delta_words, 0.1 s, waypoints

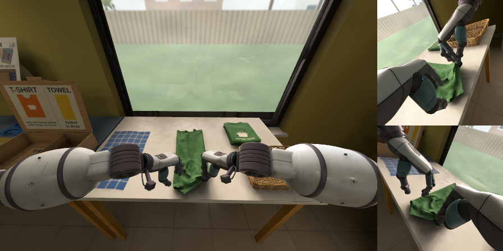R 74 494 326, -19 98 -2, -48 -7 87, 0, tips 14 54 152, 28 57 153, 5 72 154. L -67 505 325, 14 99 2, -62 10 -78, 41, tips 21 -28 153, 29 -89 155, 6 -89 154. Base. Head 0 35. Camera 581, 0 57 82, 100 0 0

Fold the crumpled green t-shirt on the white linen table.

R right 0 tipright 1t511524490i501487495m501492497 L right 3 down 9 near 6 tipaway 4 cw 8 tipleft 2 open 4t500503500i500499500m500497500 B499501500 E497500
